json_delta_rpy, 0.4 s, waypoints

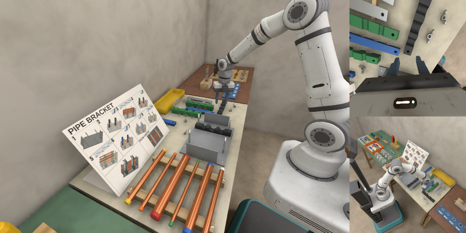R 531 -174 99, 0 0 -100, -79 -62 0, 45. Base. Camera 185 661 558, 55 -63 -54, -77 -64 -4

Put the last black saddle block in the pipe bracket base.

{"arm": {"position": {"x": 12.9, "y": -59.6, "z": -51.3}, "rotation": {"roll": -0.6, "pitch": -0.4, "yaw": -23.7}}, "base": {"forward": -0.2, "left": 0.0, "turn_left": 0.0}}
